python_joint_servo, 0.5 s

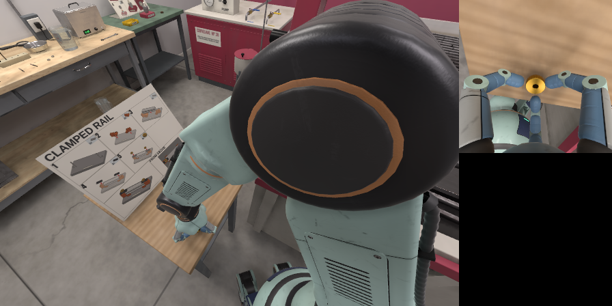R joints -46 18 130 -13 26 116, 238 266 895, 0 0 -100, 52 -85 0, 36, tips 0 -28 131, 21 13 130, -22 12 130. Torso joints 269. Base. Head -12 52. Camera 47 195 1512, 60 -13 -79, -21 -98 0
arm.servo_j([-0.801, 0.322, 2.264, -0.232, 0.460, 2.026])
arm.gripper.move(0.036)
arm.move_thumb(0.000, -0.028, 0.131)
arm.move_index(0.021, 0.013, 0.130)
arm.move_middle(-0.022, 0.012, 0.130)
torso.move(0.269)
base.move(0.000, 0.000, 0.000)
head.move(-0.209, 0.907)

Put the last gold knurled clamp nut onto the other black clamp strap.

arm.servo_j([-0.798, 0.349, 2.265, -0.246, 0.433, 2.039])
arm.gripper.move(0.031)
arm.move_thumb(0.000, -0.022, 0.133)
arm.move_index(0.020, 0.011, 0.133)
arm.move_middle(-0.020, 0.012, 0.132)
head.move(-0.209, 0.904)
